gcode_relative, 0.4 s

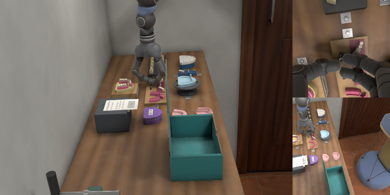R 764 -404 28, 0 0 -100, -92 40 0, 0, tips 0 -13 159, 15 12 160, -15 8 159. Base. Camera 960 955 634, -11 -89 -44, -98 16 -8

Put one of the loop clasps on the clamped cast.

G91 G1 X-13.5 Y6.2 Z29.0 A0.1 B0.0 C5.4 S0.0
